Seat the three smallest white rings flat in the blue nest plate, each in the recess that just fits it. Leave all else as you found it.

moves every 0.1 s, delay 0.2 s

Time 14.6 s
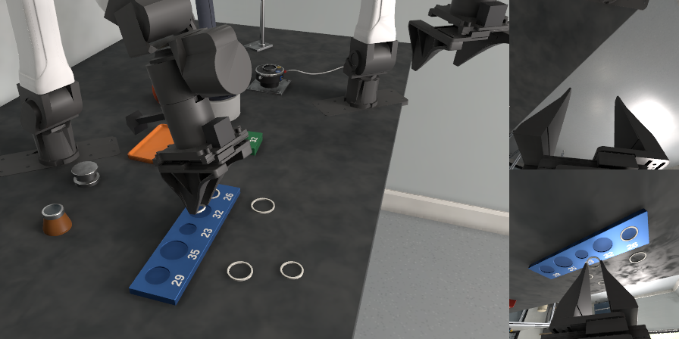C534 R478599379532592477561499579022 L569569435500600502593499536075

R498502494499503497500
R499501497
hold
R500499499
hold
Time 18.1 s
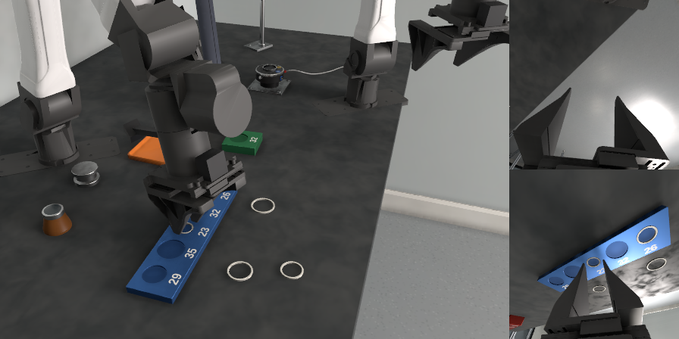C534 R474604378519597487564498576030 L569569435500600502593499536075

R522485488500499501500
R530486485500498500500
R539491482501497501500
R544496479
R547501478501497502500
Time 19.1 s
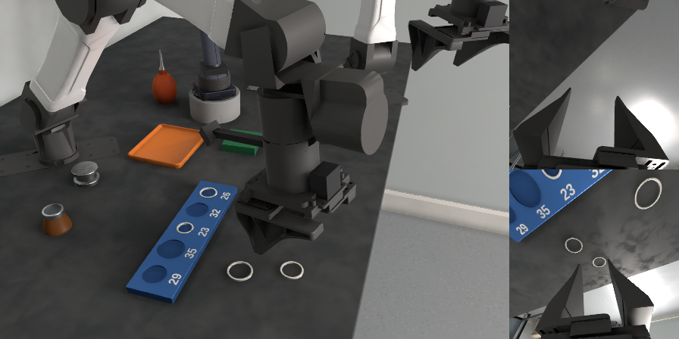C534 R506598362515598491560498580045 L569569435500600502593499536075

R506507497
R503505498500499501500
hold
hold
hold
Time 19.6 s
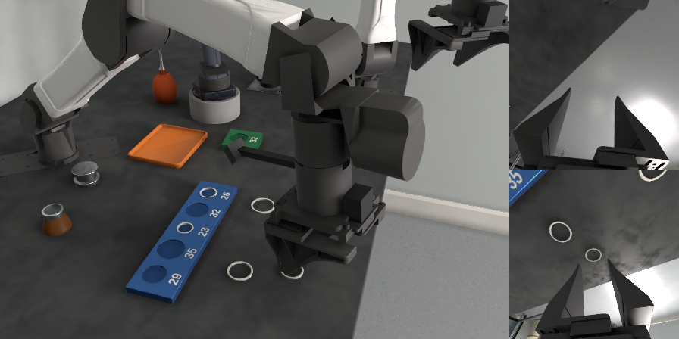C534 R510601360515599492559498581045 L569569435500600502593499536075

R499507501
R499512502
R498516502
R498515502
R500510501
R500507499
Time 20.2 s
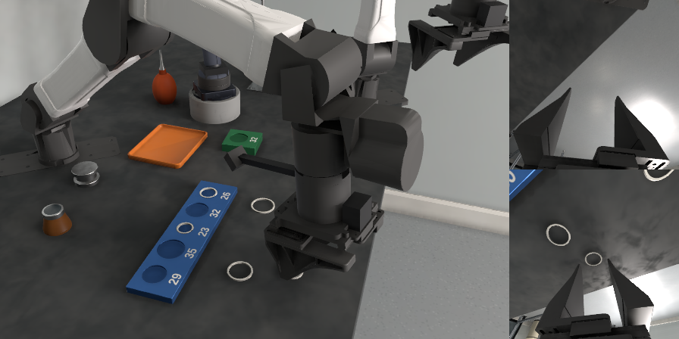C534 R510604360514599492559498581045 L569569435500600502593499536075

R501507501500499500477
R501506501
hold
hold
hold
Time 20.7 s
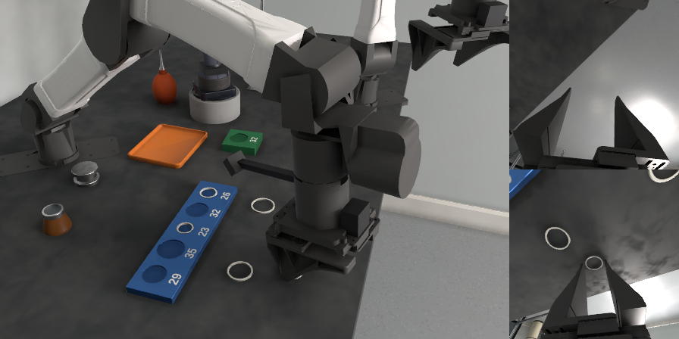C534 R510606360514599492559498581028 L569569435500600502593499536075

hold
R501507500500500500490
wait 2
R501499500
R500491500
R499484500
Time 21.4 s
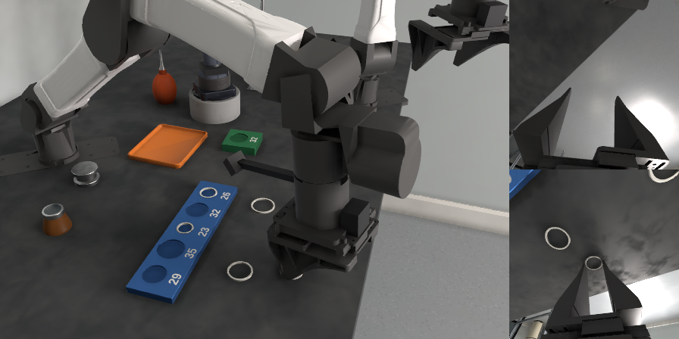C534 R510606360514599492559498581028 L569569435500600502593499536075

R498480500
R495482500
R493485499
R495488498
R497492499
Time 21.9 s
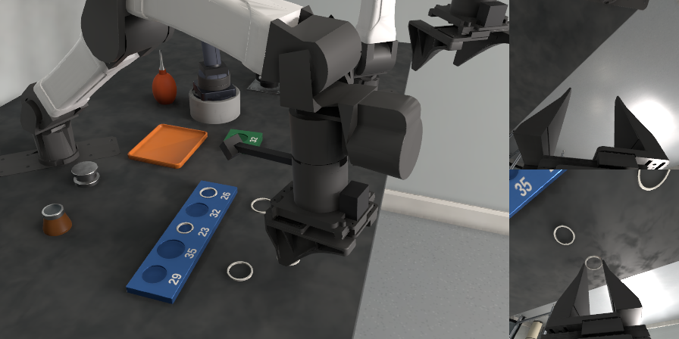C534 R508600360513599493558498581028 L569569435500600502593499536075

hold
hold
R492496498499501499500
R483496497498503497500
R474496496496506496500
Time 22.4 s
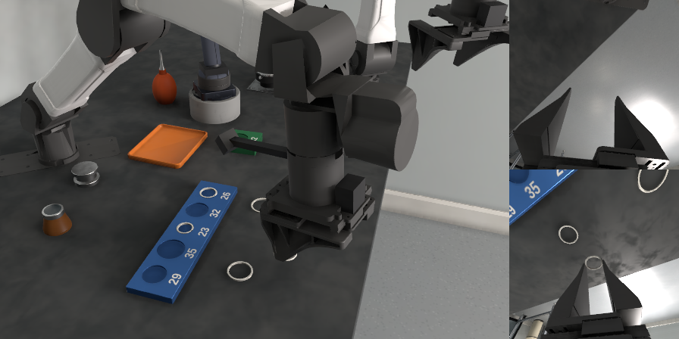C534 R507598360513599492559499581028 L569569435500600502593499536075

R466496495494508495500
R459497494493509493500
R453498494493511492500
R449500494493512492500
R451502495493511493500
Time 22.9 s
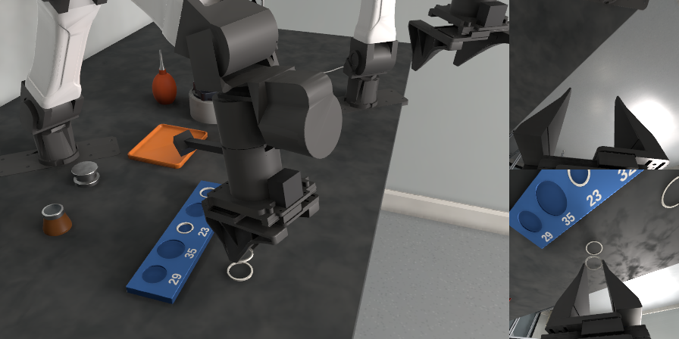C534 R491597357520596482568500573028 L569569435500600502593499536075

R458504497494509494500
R467506498495507495500
R478506498497505496500
R486505498498504497500
R493503498
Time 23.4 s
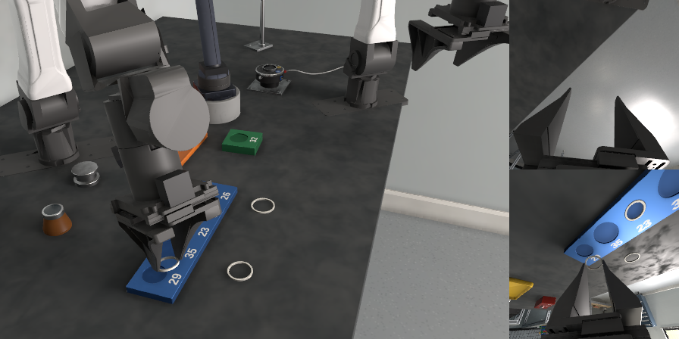C534 R470599355525592469579499561028 L569569435500600502593499536075

R496501499
R498499499499500499500
hold
R500499500
hold
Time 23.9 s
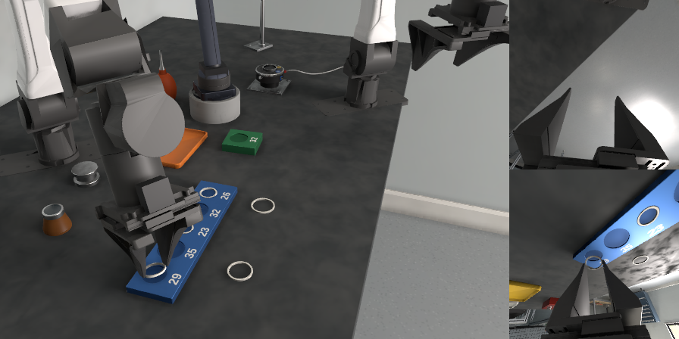C534 R467601354526591467581499559028 L569569435500600502593499536075

hold
R501501501500500499500
R501503502
R500505501500500499500
R500505500
R499505501
R499505503
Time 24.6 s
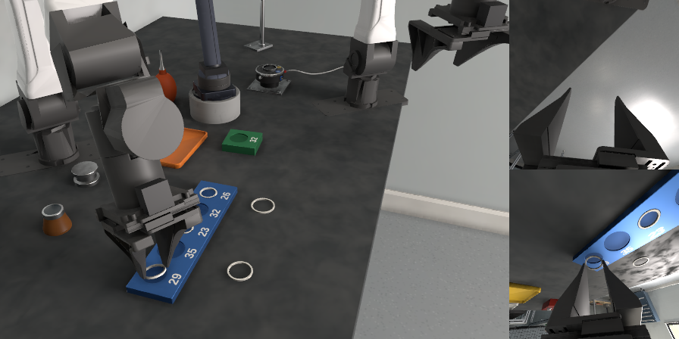C534 R467602355526591468580498560028 L569569435500600502593499536075

R497504507
R494505510
R491506512
R491507514
R491509514508500505500
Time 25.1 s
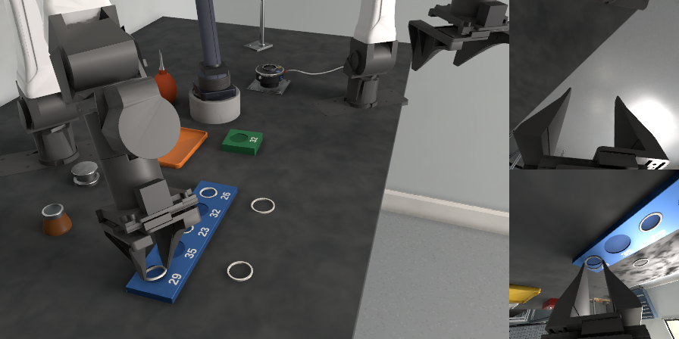C534 R467603356528589465580498559028 L569569435500600502593499536075

R491511515514500509500
R491512514518500512500
R490513515518500513500
R490512515514500510500
hold
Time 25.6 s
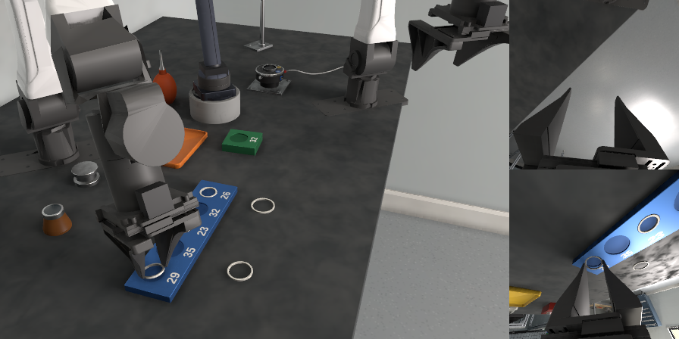C534 R466603356523593472581498559028 L569569435500600502593499536075

R490511515508500505500
hold
R491510515508500505510
R490510515508500505508
hold
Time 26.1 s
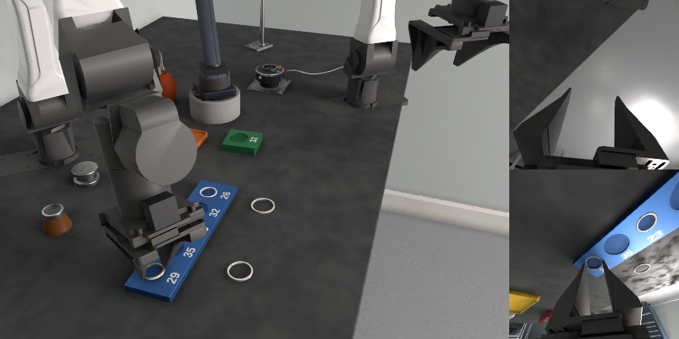C534 R466604357519596478580498559028 L569569435500600502593499536075

hold
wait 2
R494503508
R497496504
R500488501
R500480501
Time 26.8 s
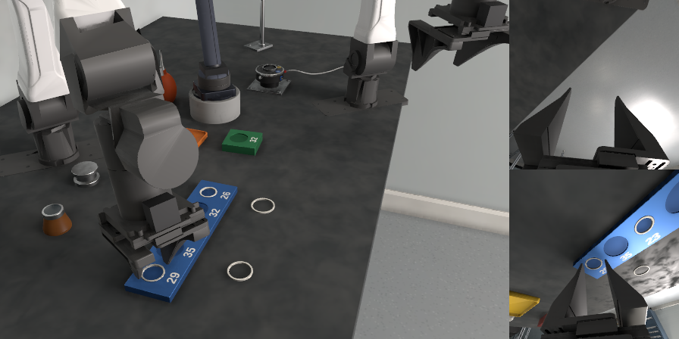C534 R466603358515597483581497559036 L569569435500600502593499536075

R495471505
R490465512
R490467515
R491474513499500499500
R493484508
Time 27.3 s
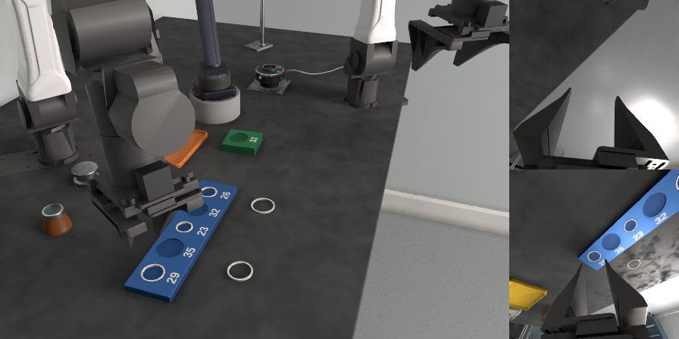C534 R463592361514598485581497559036 L569569435500600502593499536075

R496491506
R498496504
hold
hold
hold
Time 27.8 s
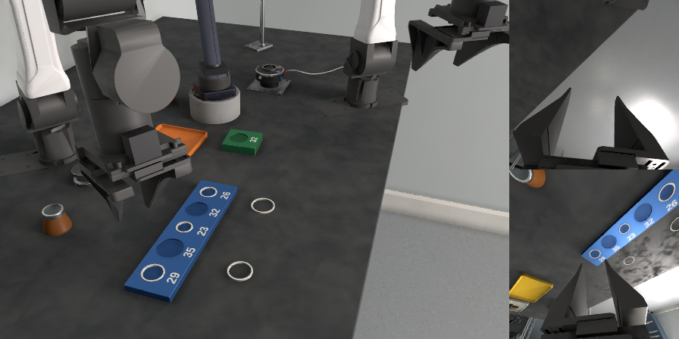C534 R461586364515598484580498559036 L569569435500600502593499536075

hold
hold
hold
hold
hold
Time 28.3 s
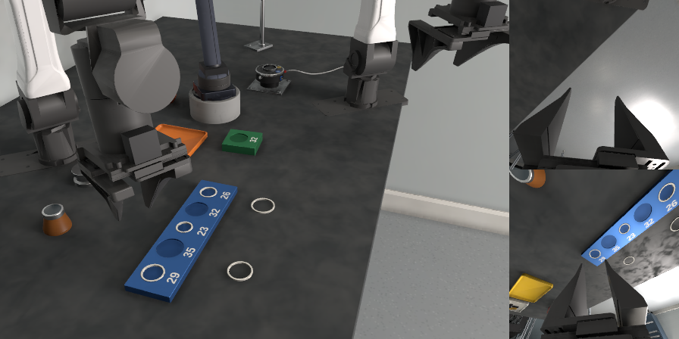C534 R461586364515598484581497559036 L569569435500600502593499536075

hold
hold
hold
hold
hold
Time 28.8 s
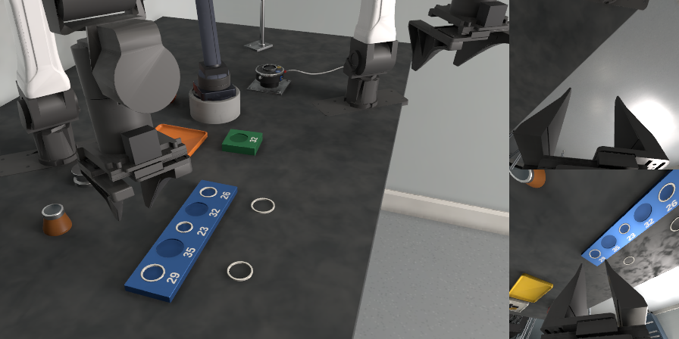C534 R461586364515598484581497559036 L569569435500600502593499536075

done
